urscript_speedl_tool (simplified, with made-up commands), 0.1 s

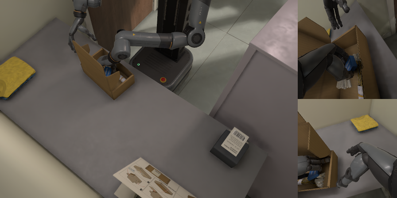R -320 1045 837, 46 73 -50, -87 27 -40, 96, tips 17 -12 121, 29 104 124, 6 107 125, -18 107 121. L -202 1105 709, -1 98 -19, 95 -5 -30, 37, tips 16 -18 123, 26 -72 124, 6 -71 124, -14 -66 121. Base. Camera 1146, 1 89 45, 100 -1 0

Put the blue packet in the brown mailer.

right: speedl(in_tool([0.000, 0.000, 0.000, 0.00, 0.00, 0.00]), a=5)
right: rq_move(0)
right: set_thumb([0.000, 0.000, 0.000])
right: set_index([0.000, 0.000, 0.000])
right: set_middle([0.000, 0.000, 0.000])
right: set_ring([0.000, 0.000, 0.000])
left: speedl(in_tool([0.000, 0.000, 0.000, 0.00, 0.00, 0.00]), a=5)
left: rq_move(161)
left: set_thumb([-0.010, 0.050, 0.000])
left: set_index([0.000, -0.042, 0.002])
left: set_middle([0.000, -0.028, 0.006])
left: set_ring([0.004, -0.010, 0.000])
set_base([0.000, 0.000, 0.00])
